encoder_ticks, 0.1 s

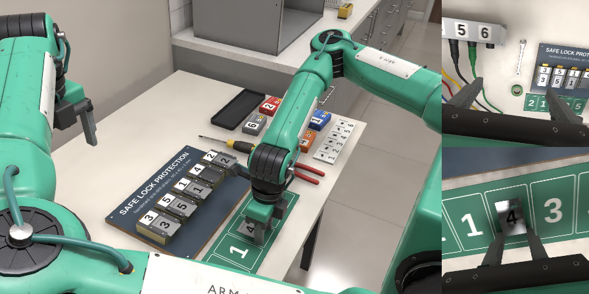R joints 91 25 -108 121 -99 75 -87, 418 -44 816, 0 0 -100, 9 -100 0, 39. L joints 114 34 -102 75 -71 97 -139, 681 233 1110, 0 0 -100, 0 -100 0, 110. Torso joints 571. Camera 158 517 1532, 45 -66 -61, -83 -56 0
3079,2328,818,3424,923,2896,1053,39,3349,2431,890,2902,1238,3152,461,110,571

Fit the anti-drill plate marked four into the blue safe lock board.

3082,2329,822,3425,929,2899,1052,0,3348,2431,890,2902,1238,3152,461,110,571
